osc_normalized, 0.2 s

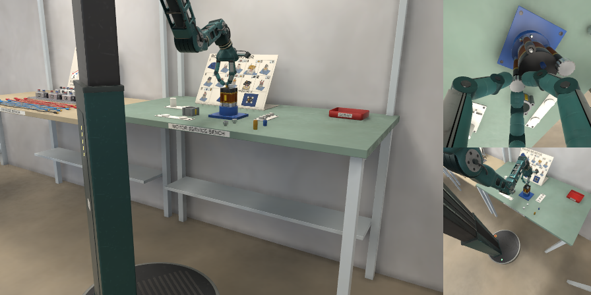R 492 330 1002, 0 0 -100, -91 -42 0, 16, tips 0 -16 151, 14 8 151, -15 8 151. Base. Camera -300 -1184 1166, 43 86 -26, 89 -45 0

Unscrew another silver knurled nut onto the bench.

[0.000, 0.000, 0.010, 0.001, -0.002, -0.192, 0.76, 0.000, -0.036, 0.013, 0.051, 0.029, 0.023, -0.048, 0.029, 0.020, 0.000, 0.000, 0.000]
